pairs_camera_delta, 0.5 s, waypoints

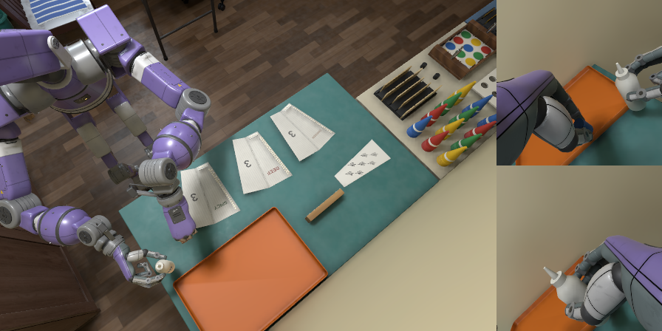R -252 294 847, 97 6 24, 2 94 -33, 30, tips 15 23 124, 24 69 125, 6 69 125, -10 43 56. L -182 194 837, 4 45 89, -41 -81 42, 3, tips 18 -34 124, 16 -58 126, 6 -45 62, -10 -43 56. Base. Camera 1021, 1 -36 -93

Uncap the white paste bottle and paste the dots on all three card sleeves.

R: position x=+0 y=-1 z=+0 grip=-15 thumb thumb_x=+5 thumb_y=+34 thumb_z=-13 index index_x=-2 index_y=-18 index_z=-6 middle middle_x=+0 middle_y=-15 middle_z=-6 ring ring_x=+0 ring_y=+0 ring_z=+0 | L: position x=+0 y=-1 z=+0 grip=-3 thumb thumb_x=+2 thumb_y=-36 thumb_z=-18 index index_x=+7 index_y=+36 index_z=-21 middle middle_x=+0 middle_y=+0 middle_z=+0 ring ring_x=+0 ring_y=+1 ring_z=+0 | base forward=+1 left=-7 turn_left=-0.1
